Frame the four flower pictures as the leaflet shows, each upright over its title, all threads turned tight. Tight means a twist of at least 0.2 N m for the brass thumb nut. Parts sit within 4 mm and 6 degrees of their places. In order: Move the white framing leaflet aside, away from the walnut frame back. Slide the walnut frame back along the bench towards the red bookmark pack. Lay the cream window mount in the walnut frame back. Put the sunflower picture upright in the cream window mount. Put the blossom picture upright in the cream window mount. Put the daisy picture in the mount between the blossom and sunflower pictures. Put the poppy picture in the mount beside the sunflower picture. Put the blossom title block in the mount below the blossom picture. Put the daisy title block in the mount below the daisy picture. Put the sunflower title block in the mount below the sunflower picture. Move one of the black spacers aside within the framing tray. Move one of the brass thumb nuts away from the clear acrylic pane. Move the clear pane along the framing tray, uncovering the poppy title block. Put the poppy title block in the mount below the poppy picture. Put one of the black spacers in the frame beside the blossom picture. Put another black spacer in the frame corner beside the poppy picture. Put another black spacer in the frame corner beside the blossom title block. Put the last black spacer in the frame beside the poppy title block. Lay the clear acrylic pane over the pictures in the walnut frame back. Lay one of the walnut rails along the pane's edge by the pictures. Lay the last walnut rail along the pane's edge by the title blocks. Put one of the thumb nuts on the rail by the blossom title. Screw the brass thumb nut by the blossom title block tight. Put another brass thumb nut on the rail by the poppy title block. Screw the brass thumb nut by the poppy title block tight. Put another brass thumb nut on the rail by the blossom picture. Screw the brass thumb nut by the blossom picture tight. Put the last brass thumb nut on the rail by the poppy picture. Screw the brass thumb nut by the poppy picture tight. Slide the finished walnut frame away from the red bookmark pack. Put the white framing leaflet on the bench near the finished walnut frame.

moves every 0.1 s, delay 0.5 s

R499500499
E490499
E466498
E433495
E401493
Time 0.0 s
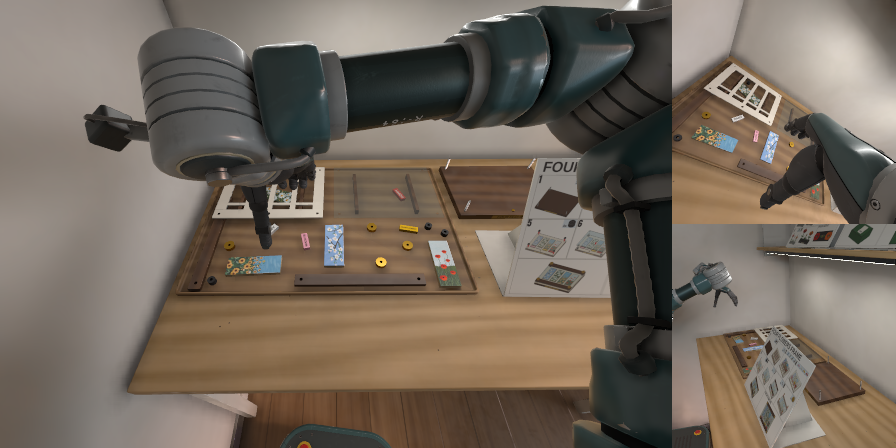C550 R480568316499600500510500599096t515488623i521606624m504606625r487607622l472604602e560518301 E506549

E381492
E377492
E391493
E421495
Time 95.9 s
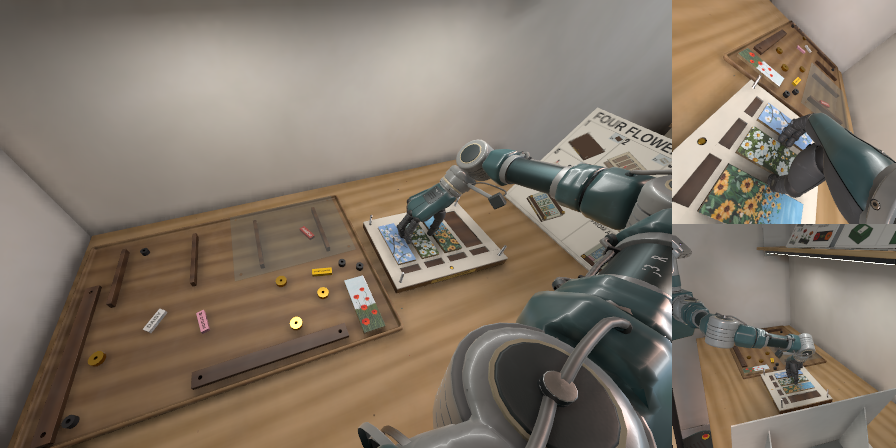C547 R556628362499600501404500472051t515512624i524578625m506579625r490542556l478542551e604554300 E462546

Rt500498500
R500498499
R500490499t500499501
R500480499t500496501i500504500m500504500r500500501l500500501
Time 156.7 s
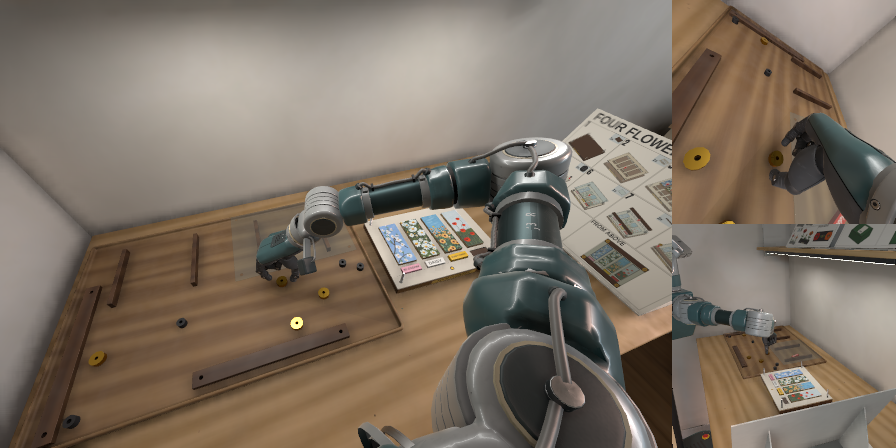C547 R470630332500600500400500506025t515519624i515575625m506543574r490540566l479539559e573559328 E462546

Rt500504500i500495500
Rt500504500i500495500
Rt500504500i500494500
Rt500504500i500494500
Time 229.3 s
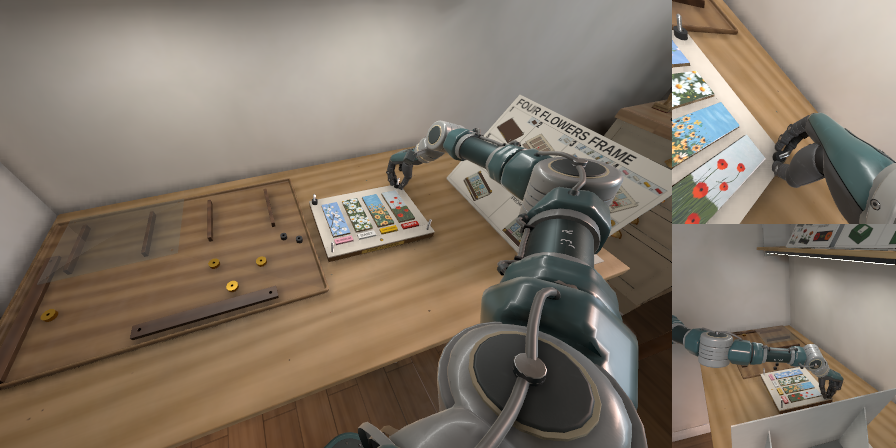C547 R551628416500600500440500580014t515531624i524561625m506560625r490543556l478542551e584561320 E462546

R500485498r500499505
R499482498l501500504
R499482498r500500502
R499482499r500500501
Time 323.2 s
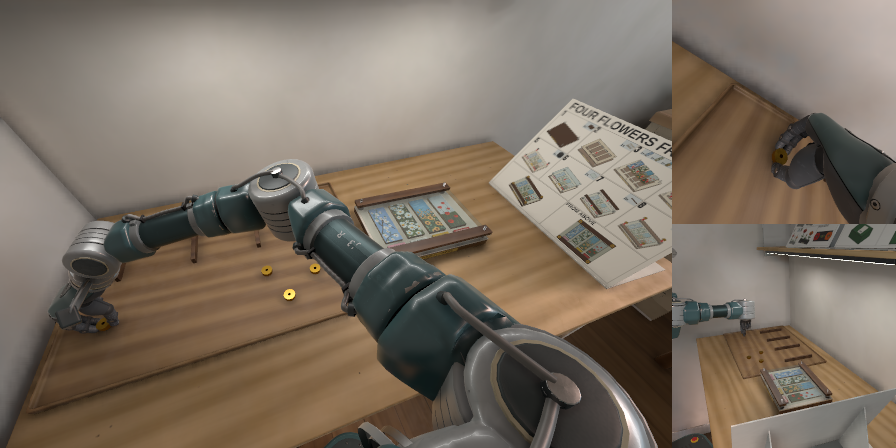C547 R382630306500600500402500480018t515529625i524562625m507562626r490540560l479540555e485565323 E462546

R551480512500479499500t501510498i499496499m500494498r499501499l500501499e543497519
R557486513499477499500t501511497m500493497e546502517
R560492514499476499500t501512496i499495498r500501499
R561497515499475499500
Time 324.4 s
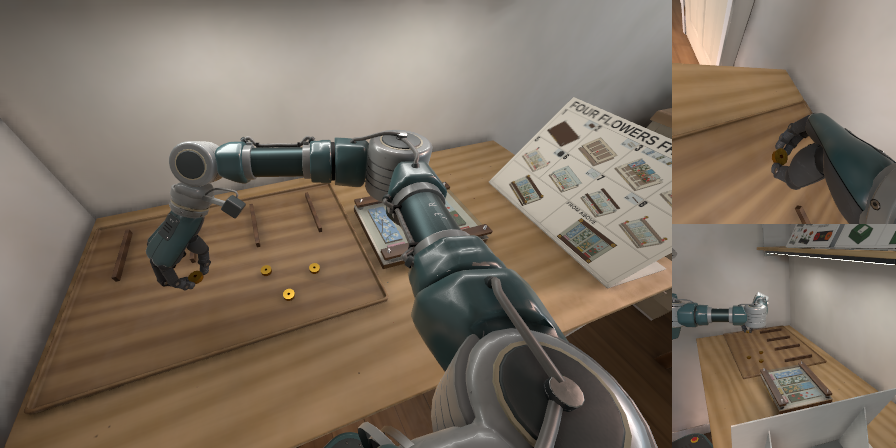C547 R437608320499600501442500419018t515529624i524562625m506562625r490543556l478542551e527560338 E462546

R562500516500475499500e533497493
R562500516500475499500
R563500516499475498500
R562500515500475498500
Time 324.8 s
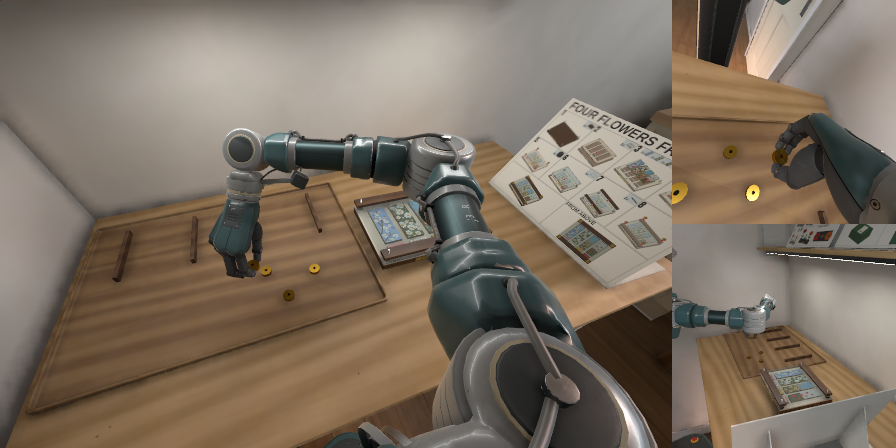C547 R463609327499600501475500403018t515529624i524562625m506562625r490543556l478542551e543561338 E462546

R562501515500475499500
R562504515500475499500e532492486
R561506515500475499500e530484486
R555508514500478499500e527484486
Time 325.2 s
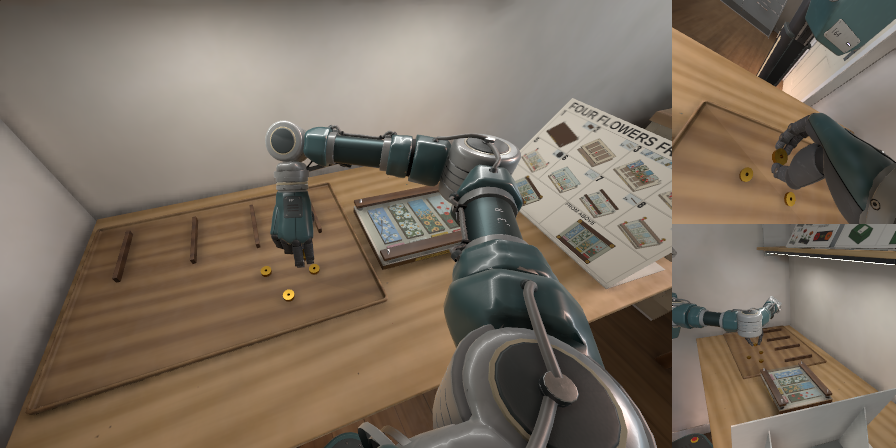C547 R489609334499600500511501401018t515529624i524562625m506562625r490543556l478542551e557560335 E462546

R546511511500482499500
R532514507500487499500
R518515503500492499500
R507509501
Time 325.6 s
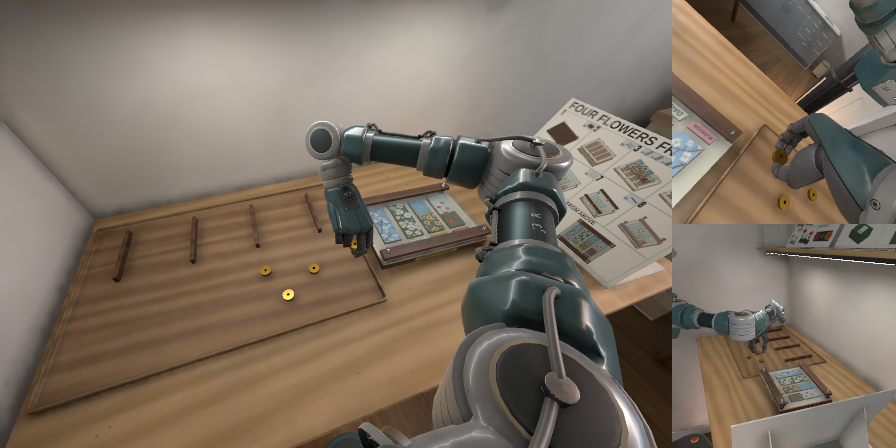C547 R515610341499600500546501411018t515529624i524562625m506562625r490543556l478542551e571558329 E462546

Rt500510498i499497499m500494498
Rt500508498m500495498
hold
hold
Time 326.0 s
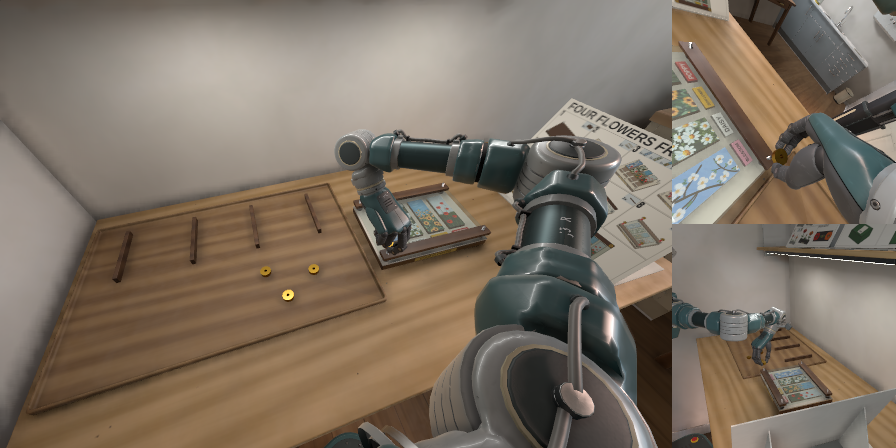C547 R532616346499600500565501424018t515529624i524562625m506562625r490543556l478542551e581555323 E462546

R500500499
R501500498
R501500498
hold
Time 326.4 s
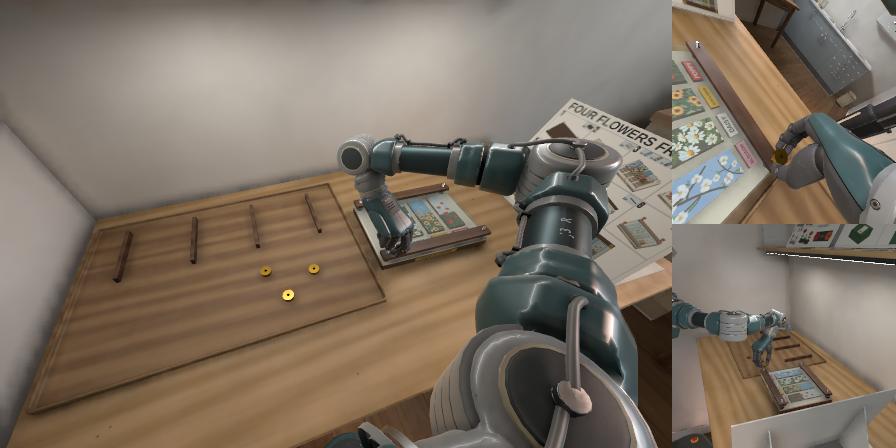C547 R534617346500600500566500425019t515528625i523562625m506562625r490543556l478542551e582556323 E462546

hold
R498500499
R497501499
R497501499
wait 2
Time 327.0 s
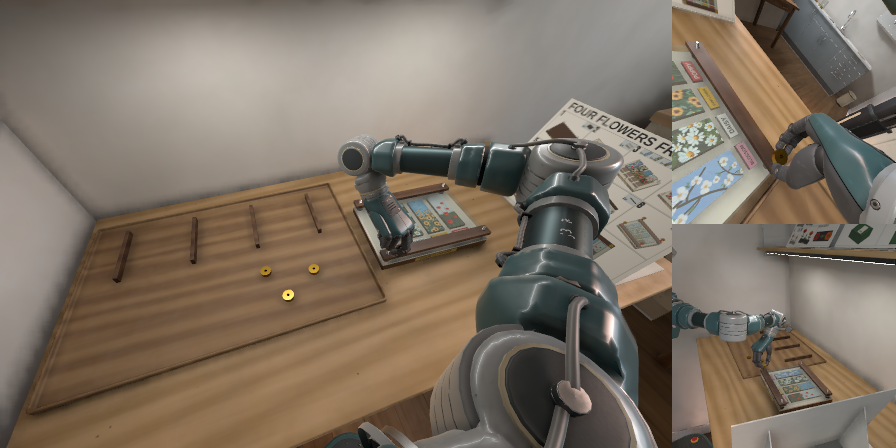C547 R534618346500600500566500425019t515528625i523562625m506562625r490543556l478542551e582556323 E462546

hold
hold
hold
R500498498
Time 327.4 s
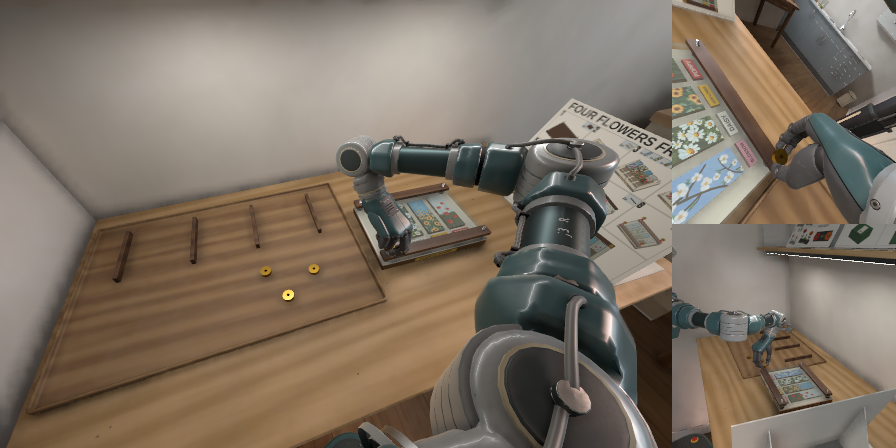C547 R533618346500600500566500425019t515528625i523562625m506562625r490543556l478542551e581556323 E462546

hold
Re498495501
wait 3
R499500499
R499501498
R499502498
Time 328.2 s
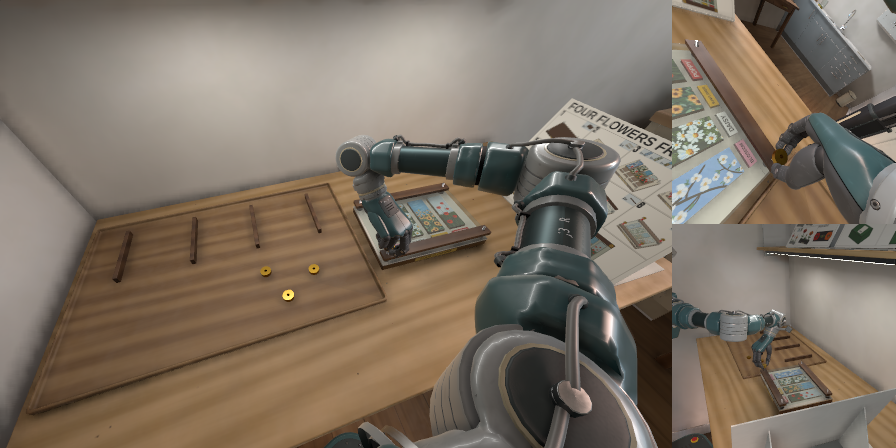C547 R533618346500600500566500425019t515528625i523562625m506562625r490543556l478542551e581555323 E462546

R500502497
R500502497
R500502497
R500502498
hold
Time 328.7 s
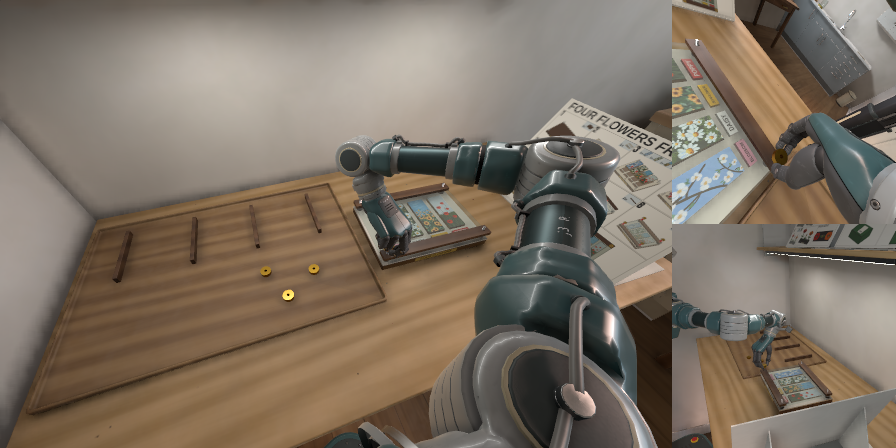C547 R533618346500600500566500425019t515528625i523562625m506562625r490543556l478542551e581555323 E462546

Ri500498500
hold
hold
R500501499
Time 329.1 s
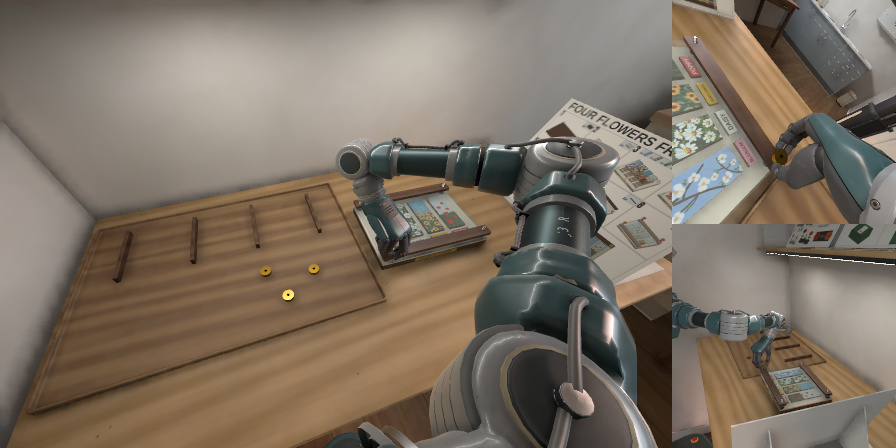C547 R533620345500600500566500425019t515528625i523562625m506562625r490543556l478542551e581555323 E462546

R500503499
R499503499
hold
hold
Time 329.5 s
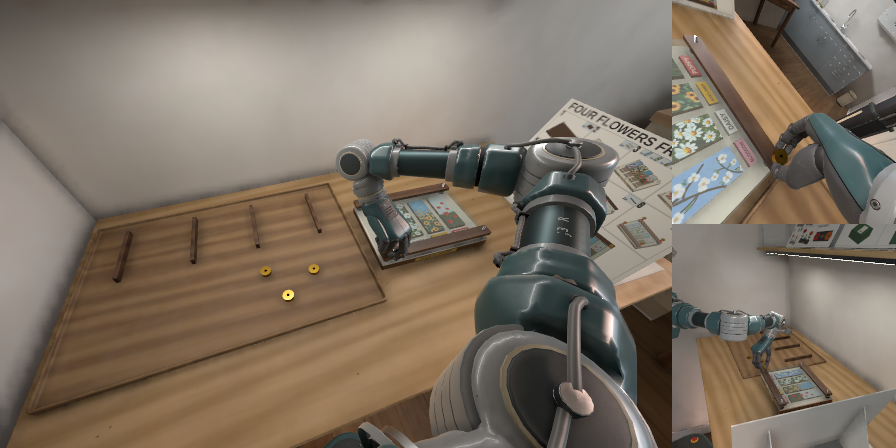C547 R533620345500600500566500425019t515528624i524562625m506562625r490543556l478542551e581555323 E462546

R500500499500524500500t500512497i499496499m500494498e504498498
R500500499500549499500t501515496i499494498m500492497
R500500499500559500500
R500499498501560500500
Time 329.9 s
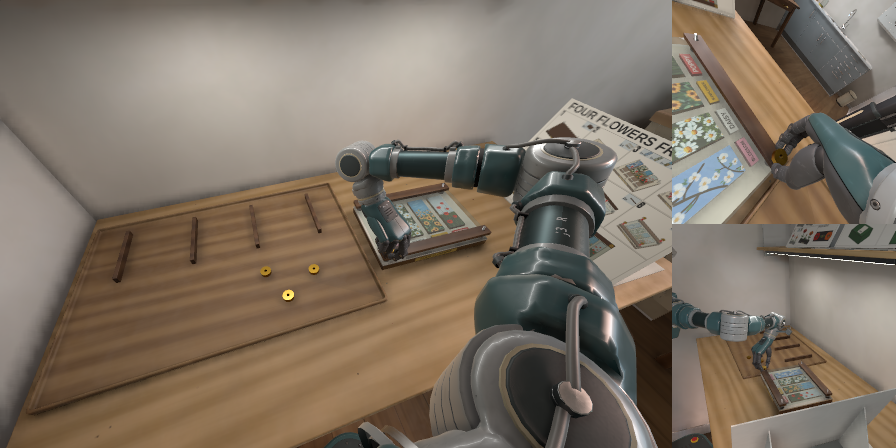C547 R533621345500600500566500425019t515528624i524562625m506562625r490543556l478542551e581556323 E462546

R500499498501560500500
R500499499500560500500
R500499499500560500500e534499463
R501500499501560500500
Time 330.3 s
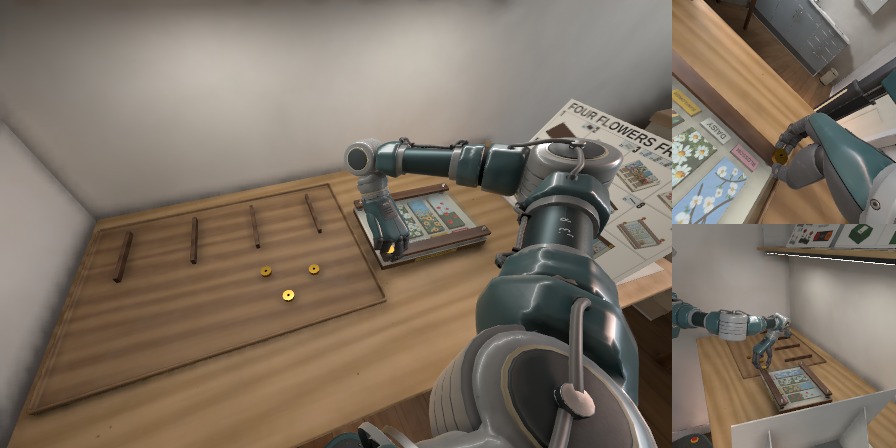C547 R533621345500600500537500407018t514529624i524562625m507562625r490543556l478542551e583555322 E462546

R501499498501560500500
R501499498501559501500
R501500499501554501500
R502500498501549500500t504514496e518502463
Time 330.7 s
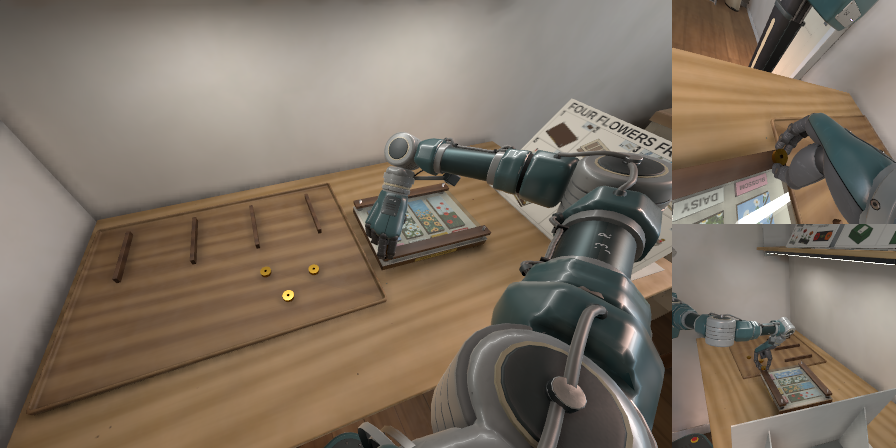C547 R533621345501600500461500408018t514529624i524562625m507562625r490543556l478542551e594555312 E462546

R501499498501544500500
R501500498501539500500e507496480
R501500498500535499500
R500500498500533499500e504499491
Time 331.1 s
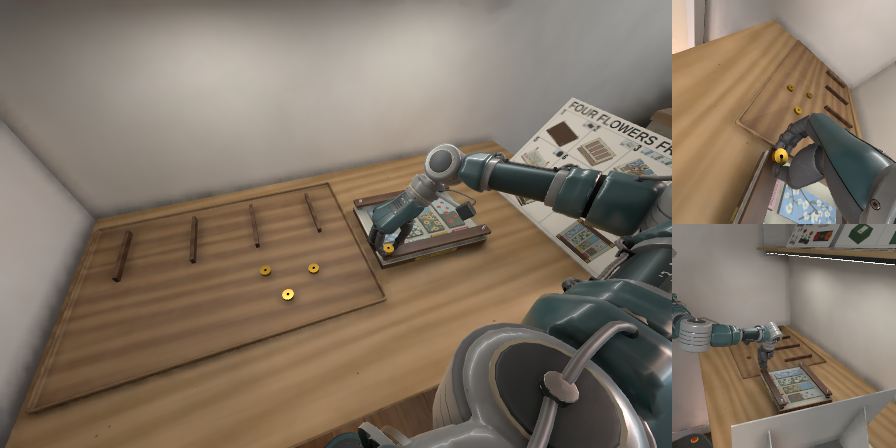C547 R533620346501600499404501472018t514529624i524562625m507562626r490543556l478542551e607552294 E462546

R500500497501533499500
R500500497501534499500e501510498
R500500498500535499500i499492498m499490496
R500500498500538499500
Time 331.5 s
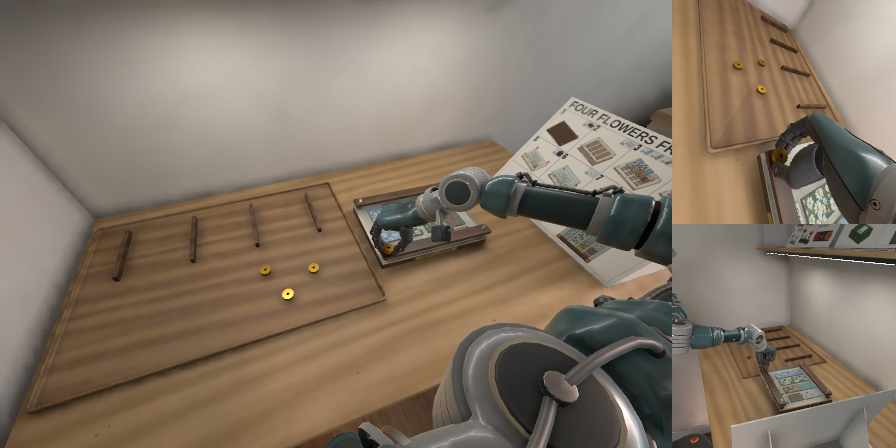C547 R533620346500600500409500541018t515530624i524563625m507563626r490543556l478542551e612551282 E462546

R500500498500544499500
R499500499500549498500
R499500499500554498500
R499500499500558498500
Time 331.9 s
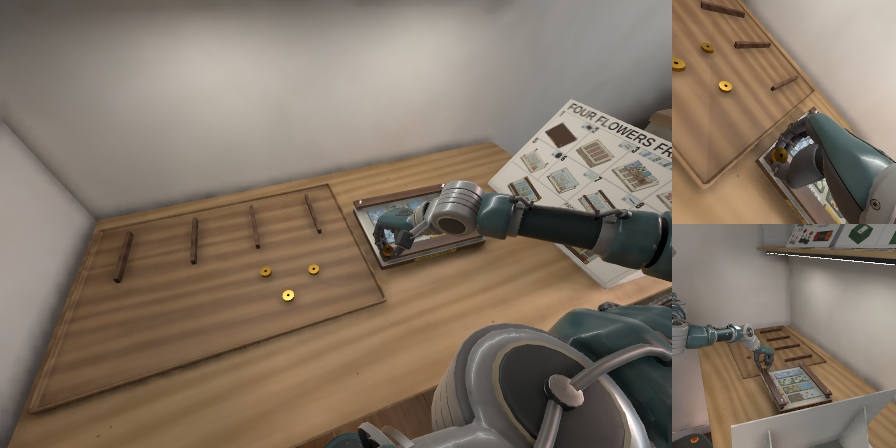C547 R534621346500600499445500583018t516530624i524563625m507563626r490543556l478542551e613553280 E462546

R500500499500560498500t501513496m500493497
R500500499500556497500t501510497i498495498m500495498e458499549
R499499499500535497500t500504499i499499499m500499499
R500499499500513498500t501500500i500501500m500501500
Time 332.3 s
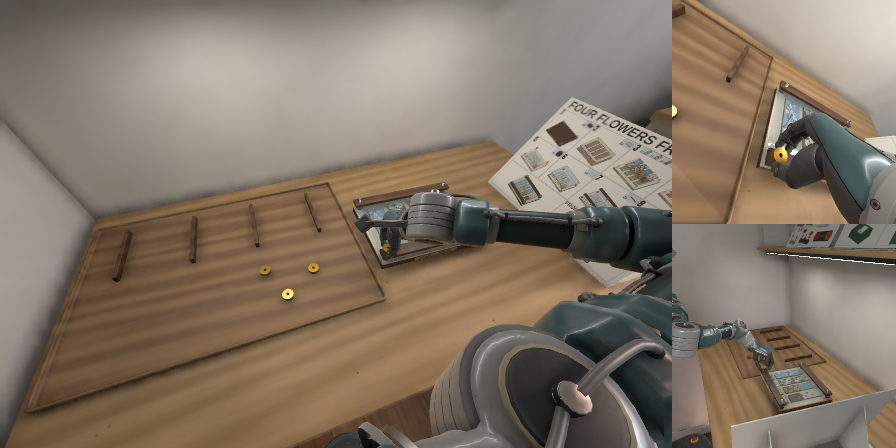C547 R534620346499600499496501600017t516530624i525563625m506561625r490543556l478542551e609555291 E462546

Rt502499500i501502501m500501500
Rt502499500i501503501m500502500
Rt501499500i500503500m500503500
Rt500496500i500506500m500507500r500499501l500499501
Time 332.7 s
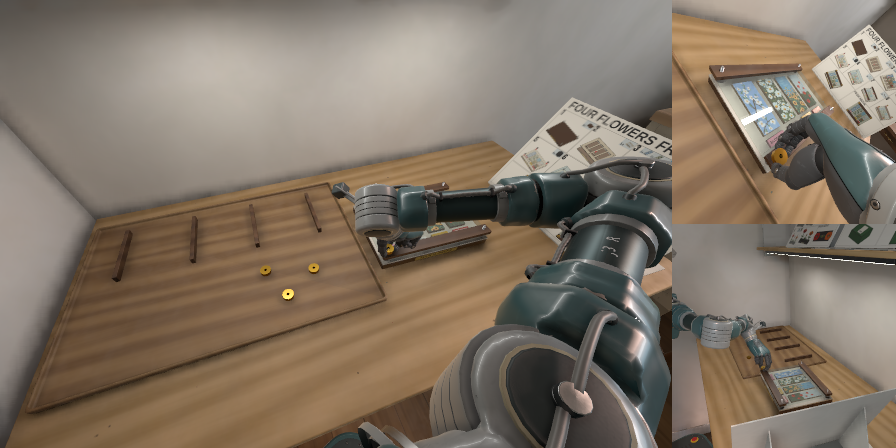C547 R534621346498600500578501562017t515529624i524561625m506560625r490543556l478542551e593555313 E462546

Ri499505500r500497503l500500503
Rr500498506l500499504
Rt499500500m500502500
Rr500500503l501497504
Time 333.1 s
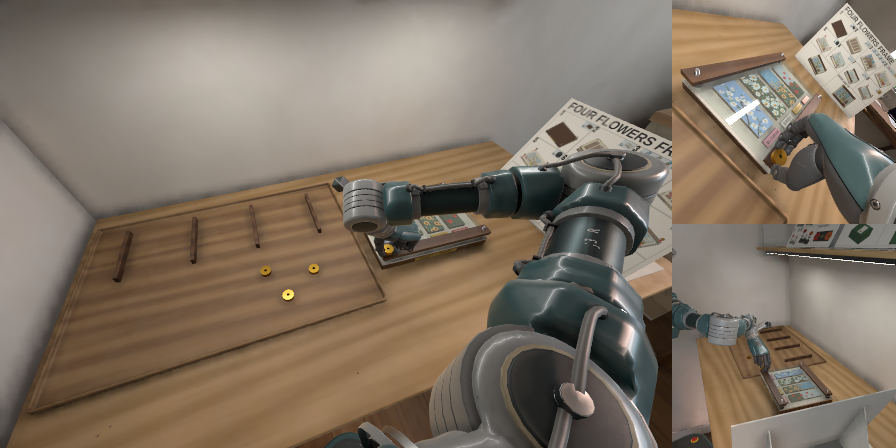C547 R534621346500600500585500553022t516526624i525564626m506562625r490543556l478542551e590556316 E462546

Rr500500502l501498503
Rt500501500r500500502l501499503
Rr500500502
Rr500500502
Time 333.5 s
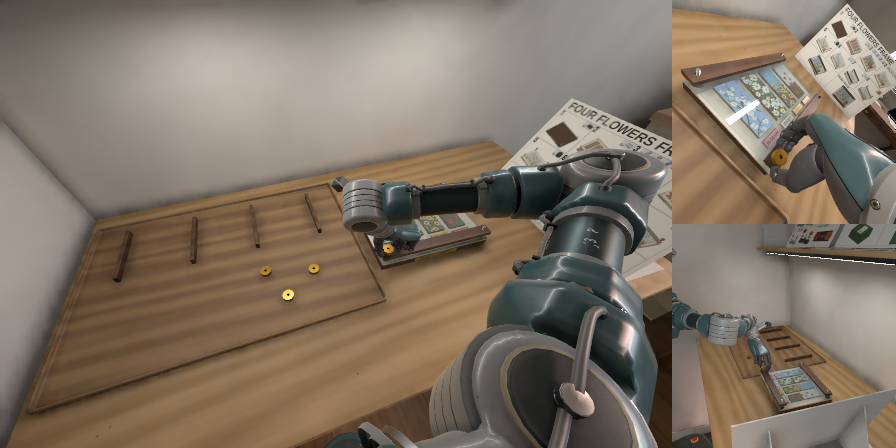C547 R534621346500600500585500553032t516523624i524570626m506569625r490540560l478541554e590556316 E462546

R499500499500497500500r500500502
R499499499500478500500l500500501
R499498499500457501500
R500497498500447501500e540501451
R500498499501445501500
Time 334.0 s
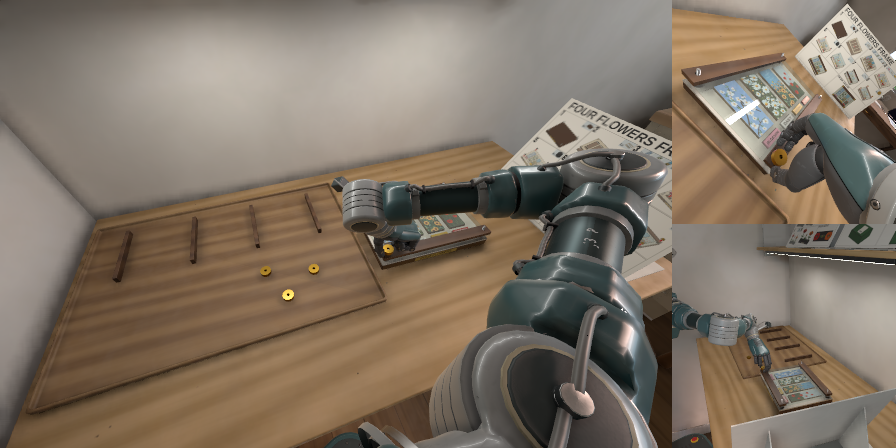C547 R534621346500600500585500553031t515524624i524570626m506570625r490540564l479539559e590556316 E462546

R499499499501444501500
R499499499501445501500e528497446
R499498499501449501500
R500499499501453501500e509475474
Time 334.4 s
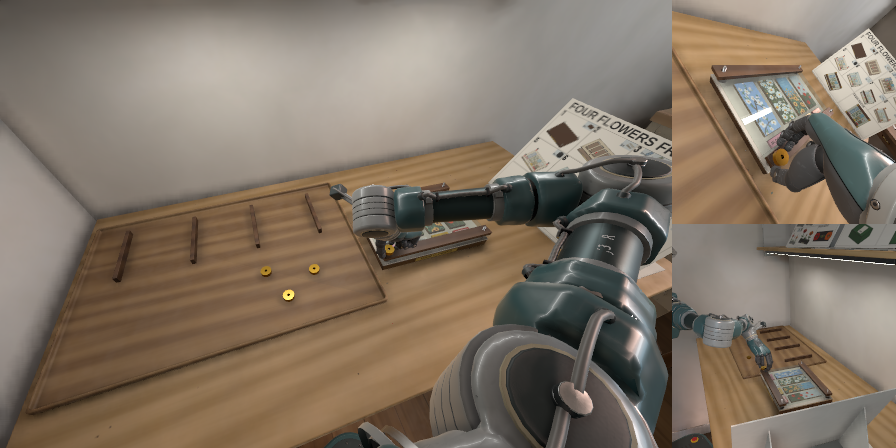C547 R533621346500600499571500570031t515524624i524570626m506570625r490540566l479539560e596555310 E462546

R500499500501458501500e501463491
R499499500501465502500e496464501
R499498501500471502500e494474506
R500499500500473501500
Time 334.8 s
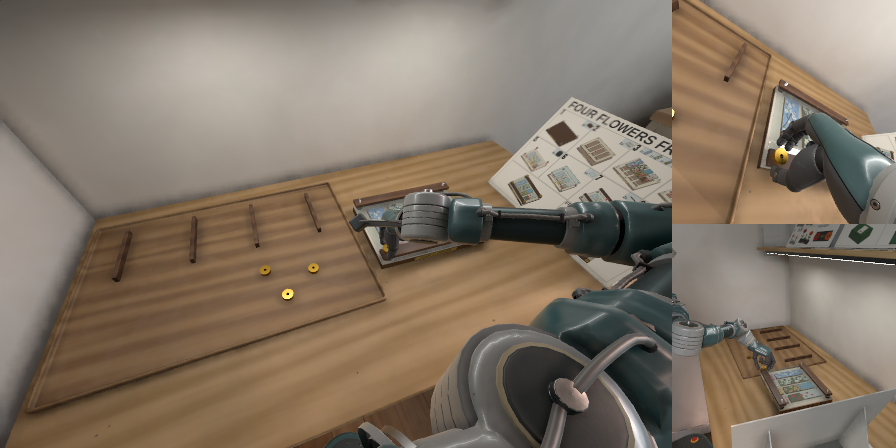C547 R533620346501600499499501600031t515524624i524570626m506570625r490540566l479539560e610554289 E462546

R499499500501471500500
R498499500501469500500
R498500499500468501500
R498500498500471501500
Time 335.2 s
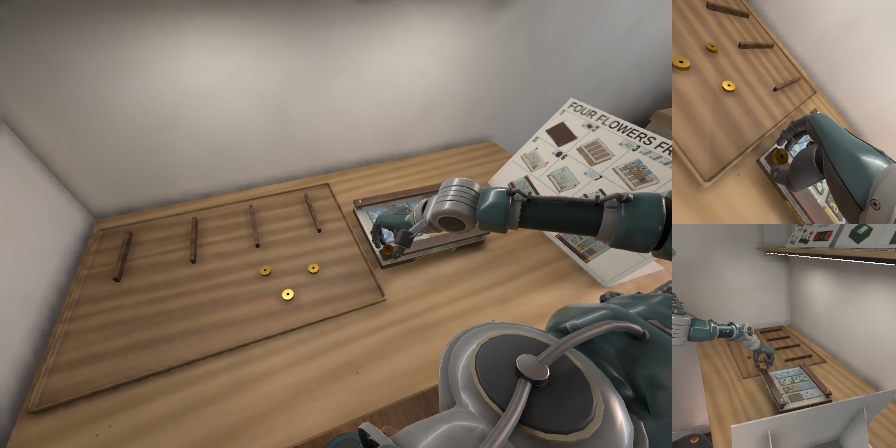C547 R533621346501600500433501574031t515524624i524570626m506570625r490540566l479539560e611543283 E462546

R498499498500483501500
R498499498500494500500
hold
hold
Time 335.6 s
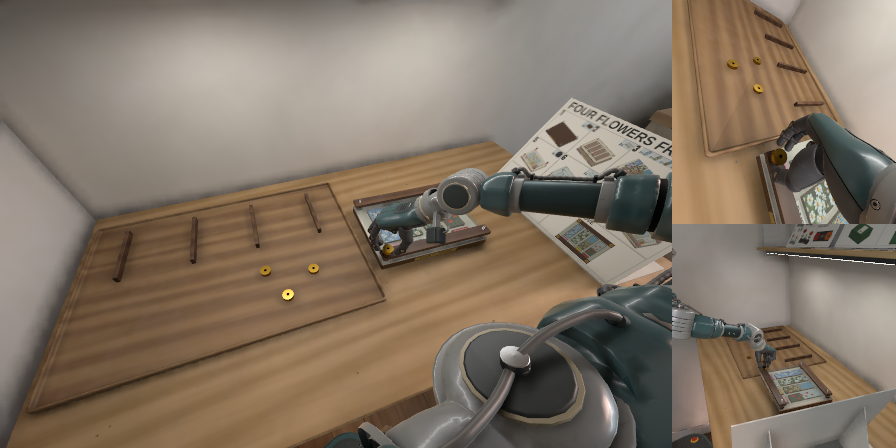C547 R533620346501600500408501540031t515524624i524570626m506570625r490540566l479539560e610542286 E462546

R501500499500478500500
R501500499500455500500
R499500500500445500500
R498500499500445500500
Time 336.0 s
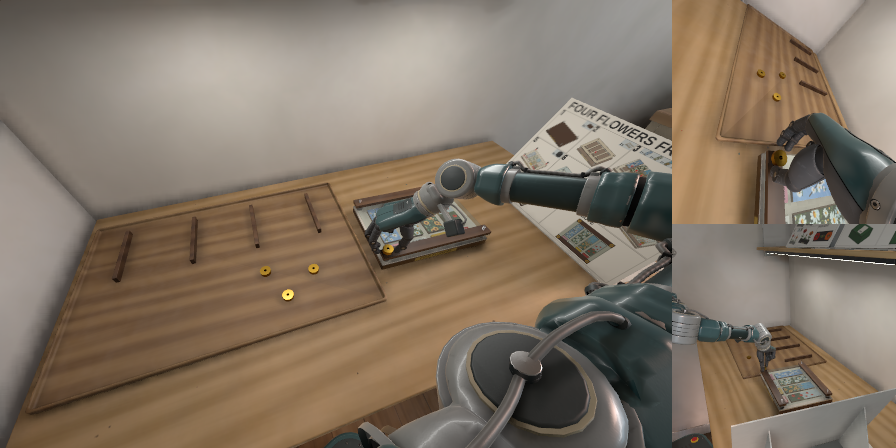C547 R532620346500600500401500514031t515524624i524570626m506570625r490540566l479539560e609545289 E462546

R498499498500445500500
R499499498500444500500
R499499498500444499500
R499499498500444499500
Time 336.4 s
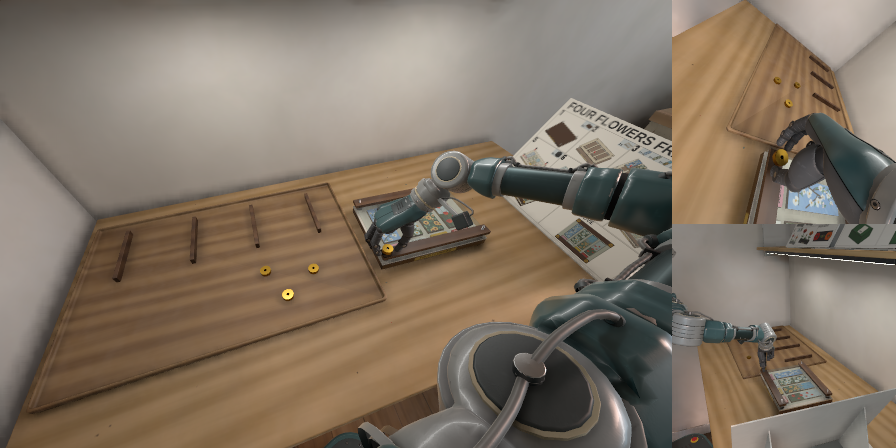C547 R533620346500600500402500483031t515524624i524570626m506570625r490540566l479539560e606549295 E462546

R500499499500445499500
R500500499500445499500e476506520
R500500499500447499500
R500499499500450499500e486498511
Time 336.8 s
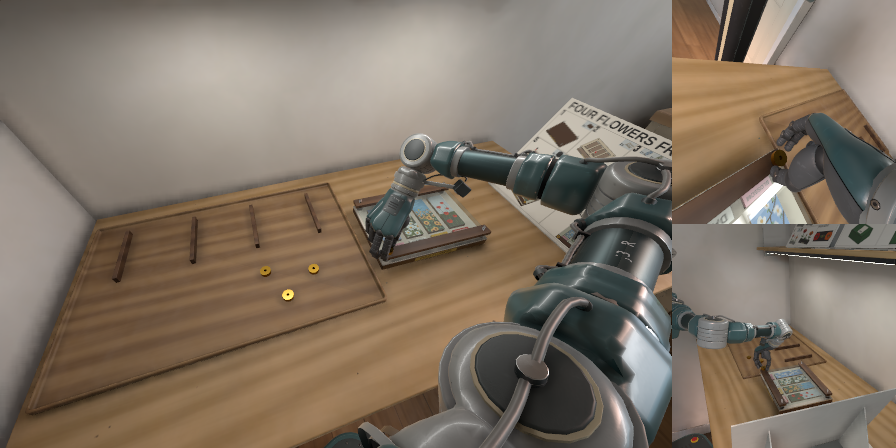C547 R532621345499600500445500416031t515524624i524570626m506570625r490540566l479539560e596555310 E462546

R501499499500466499500
R500499499500486499500
R501500499500497500500
R500500499
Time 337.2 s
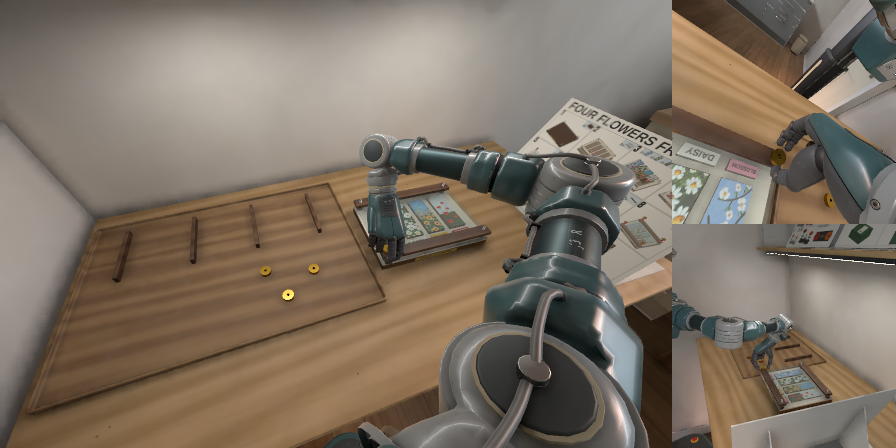C547 R532621345499600500523500403031t515524624i524570626m506570625r490540566l479539560e585560320 E462546

hold
hold
hold
hold
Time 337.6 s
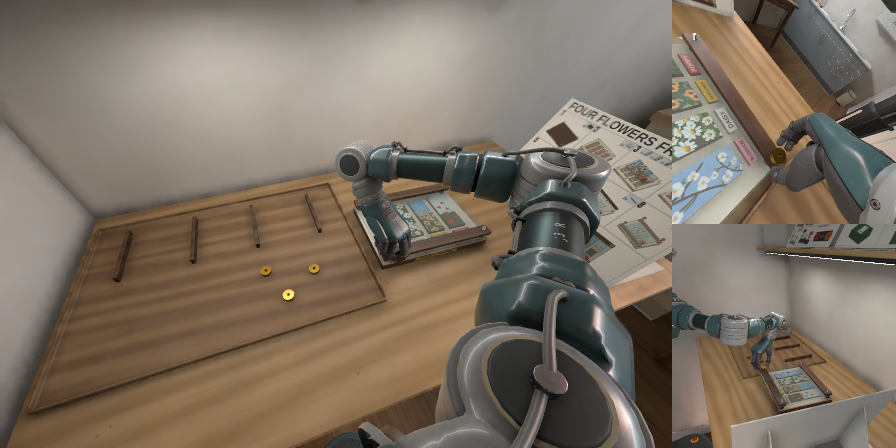C547 R533621345500600500566500425031t515524624i524570626m506570625r490540566l479539560e581559323 E462546

R501499499t500503500i500496500m500498500
Rt500505500i500494500m500492500
Rt500505500i500494500m500496500
Rt500502500i500494500m500496500
Ri500499500m501500500
Rt500507498i499497499m500498499r500500499l500501499
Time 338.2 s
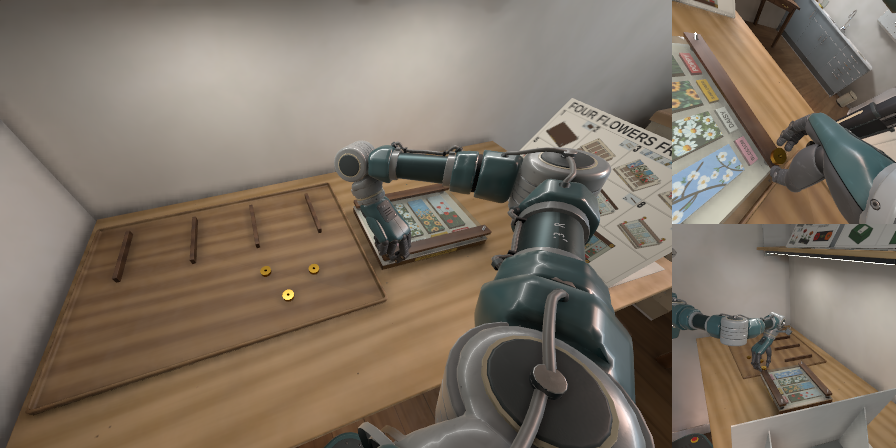C547 R532621345500600500567500425031t515524624i524570626m506570625r490540566l479539560e581559323 E462546

Rt501509498m500497499r500500497l501500497
Rt500506499m500498500l501500497
R500499498500504499500t500507499i500496499m500498500r500500497l501500497
R500499498501525499500t501508498m500497499r500500497l500500497
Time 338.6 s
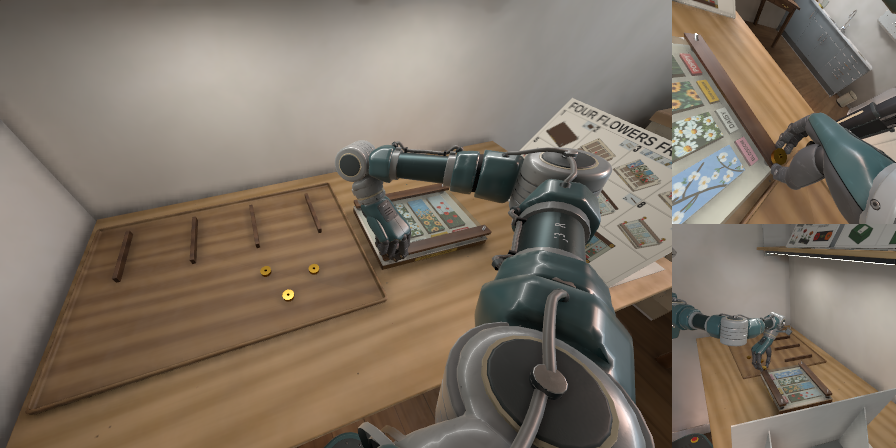C547 R533621345500600500567500425022t515527625i524564626m506565625r490540566l479539560e581559323 E462546

R500500498501547500500t501510498i499495499r500500497
R500499498500558501500t502510497m500497498r500500497l500500498
R500499498500560500500t502512497i499495498m500496499r500500497l500501498
R500499498500560500500t503513497i499494498m500496499
R500499498500560500500t503515496m500495498r500501498l500501498
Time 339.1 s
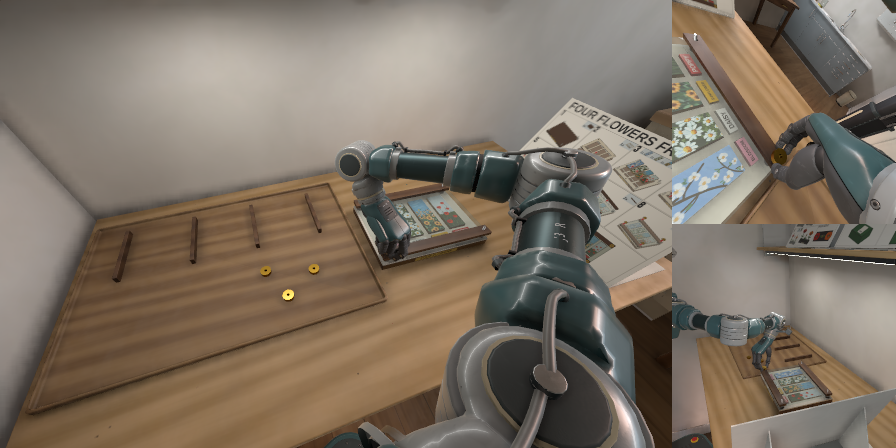C547 R533621345500600500565500424020t515528625i524563626m506563625r490540563l479539557e581559323 E462546

R500499498500560501500t504515496
R501499498501561501500l500501499e533487461
R501499498501561500500r499501499l500501499
R500499499500559500500
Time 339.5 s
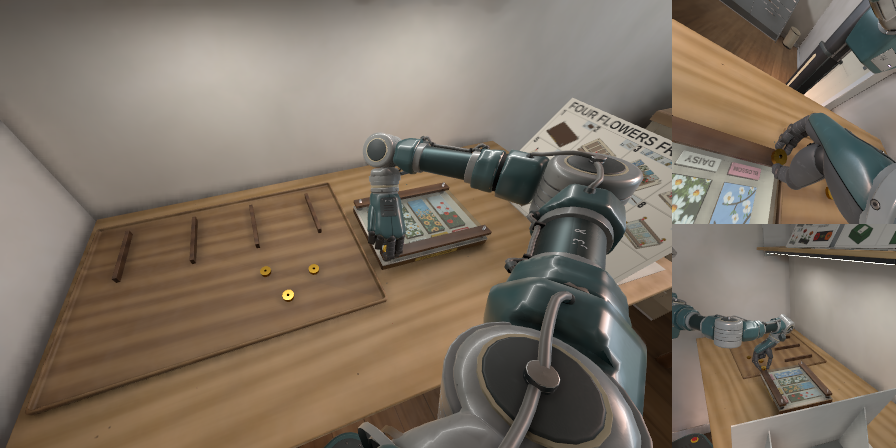C547 R533621345501600500494500400018t514529624i524562625m506562624r491540559l479539554e588558317 E462546

R500499499500553501500e520487463
R500499498501547501500t505513496r500502499
R500499498501542500500
R500499498501536500500
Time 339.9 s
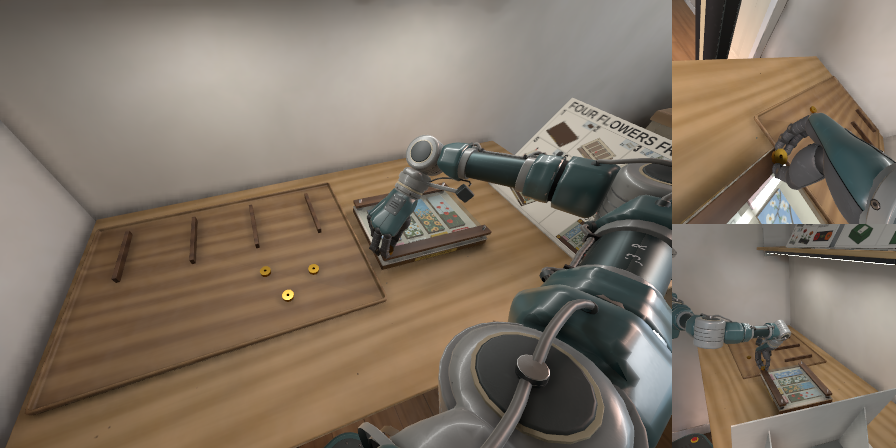C547 R533620346501600500419501442018t513529624i524562625m506562624r491541557l479541552e601553303 E462546

R500499498501530500500i498492498e500477491
R499499498500527500500
R499500498500527500500
R499500498500528500500
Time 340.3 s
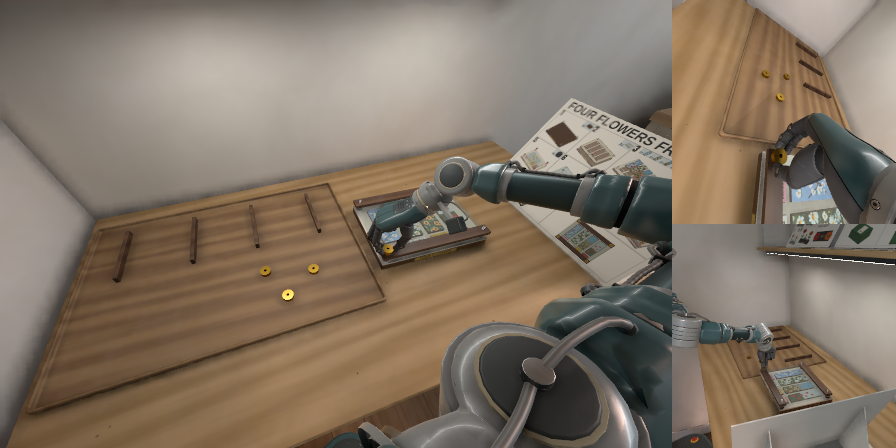C547 R533621346500600500401500517017t514530624i524563625m506562624r490542556l478541551e609547288 E462546

R499500498500529499500
R498500498500530499500
R498500498501532499500
R499500499500540499500
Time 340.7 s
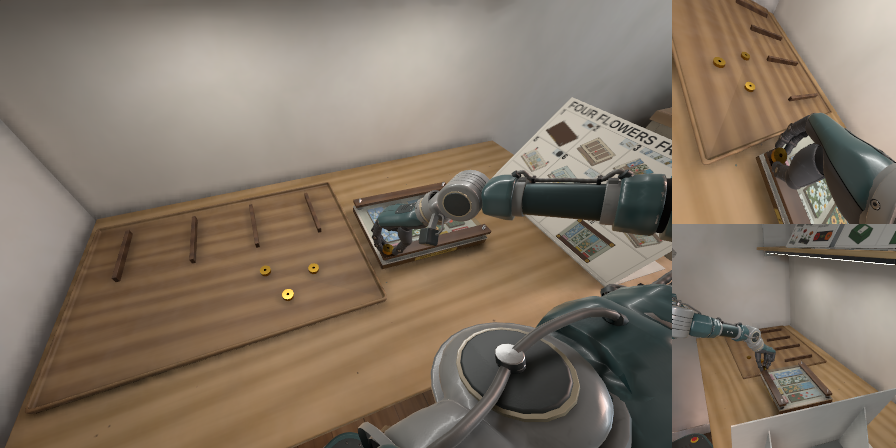C547 R533620346500600500417500556017t515530624i524563626m506563625r490543556l478541551e610538284 E462546

R499500499500549499500
R499500499500555499500
R499500499500558499500
R499500499500560498500
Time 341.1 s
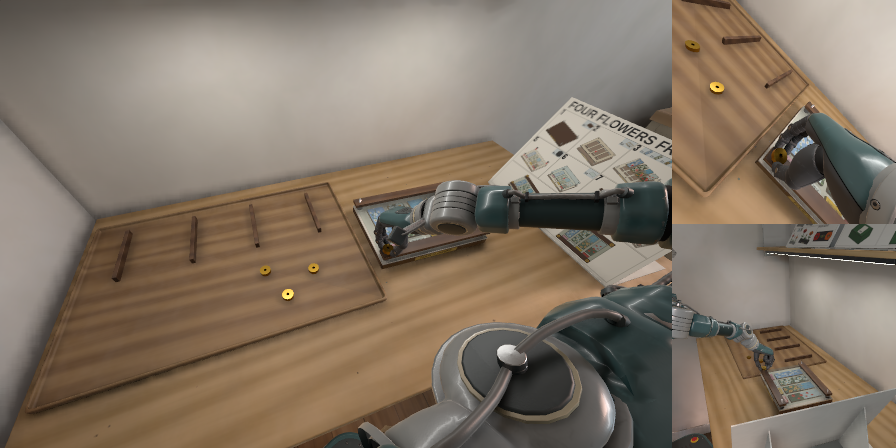C547 R533620346500600499448501585017t515530624i524563626m506562624r490543556l478541551e610540285 E462546

R498500499500560498500t502512497i499493498e460523549
R498499499500543498500t501506499i499497499m500498499
R499499499500518498500t501500500i500501500m500501500
R500499499499504499500t501499500i500502500m500501500
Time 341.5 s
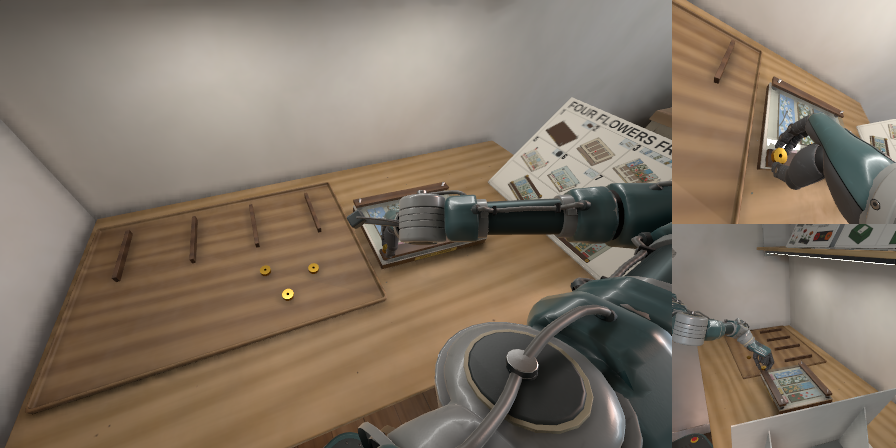C547 R533620346499600500508500600018t516530624i524563626m506562624r490543556l478541551e605548297 E462546

Rt501499500i500503500m500501500
Rt501498500i500503500m500502500
Rt501497500i500504500m500504500
Rt500496500i500505500m500505500r500498504l500500503
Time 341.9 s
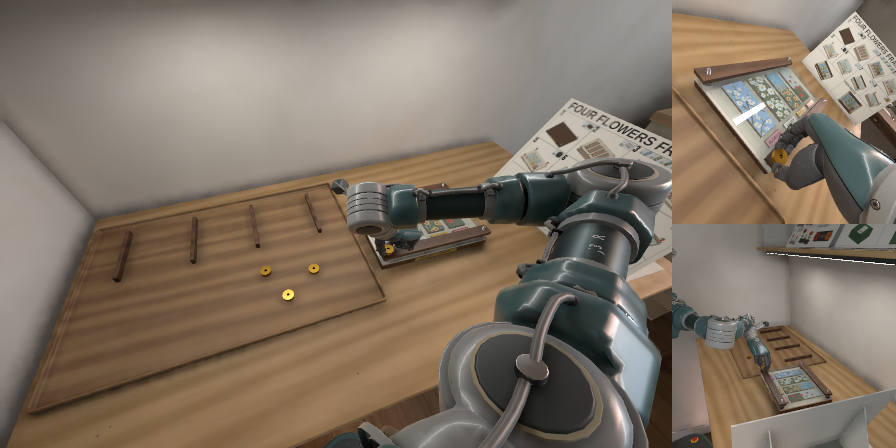C547 R533621346499600501583500556018t514529624i524562625m506562624r490543556l478541551e591558315 E462546

Rt500498500m500504501r500499504l500499503
Rr500498507l501498506
Rl500499503
Rm500501500r500500503l500500503
